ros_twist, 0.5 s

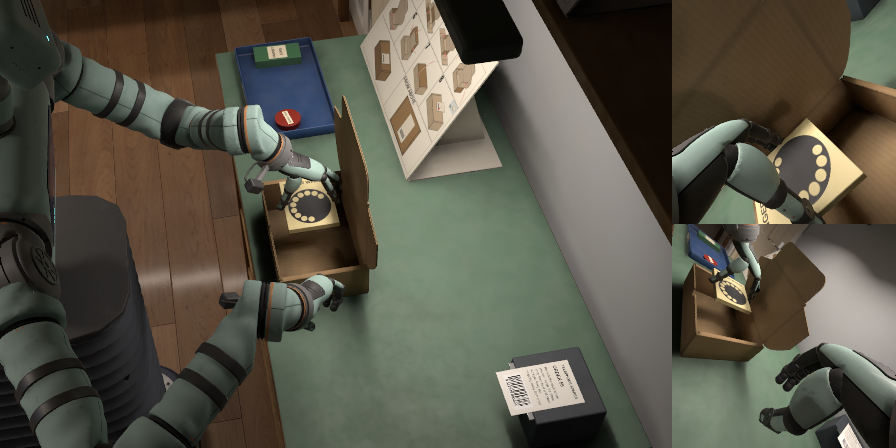R 484 -252 954, 13 12 -98, 75 64 18, 31, tips 12 17 104, 17 61 105, 4 61 105. L 515 25 902, 0 1 -100, -100 0 0, 81, tips 13 11 103, 18 -88 105, 3 -87 105. Base. Camera 363 -1068 2095, 12 65 -75, 98 -19 -1

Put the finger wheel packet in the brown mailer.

right_twist: {linear: {x: 0.000, y: 0.000, z: 0.000}, angular: {x: 0.00, y: 0.00, z: 0.00}}
right_gripper: {position: 0.031}
right_thumb: {thumb_x: 0.000, thumb_y: 0.000, thumb_z: 0.000}
right_index: {index_x: 0.000, index_y: 0.000, index_z: 0.000}
right_middle: {middle_x: 0.000, middle_y: 0.000, middle_z: 0.000}
left_twist: {linear: {x: -0.001, y: 0.001, z: -0.130}, angular: {x: 0.00, y: 0.00, z: 0.00}}
left_gripper: {position: 0.071}
left_thumb: {thumb_x: 0.000, thumb_y: 0.000, thumb_z: 0.000}
left_index: {index_x: 0.000, index_y: 0.000, index_z: 0.000}
left_middle: {middle_x: 0.000, middle_y: 0.000, middle_z: 0.000}
cmd_vel: {linear: {x: 0.000, y: 0.000}, angular: {z: 0.000}}
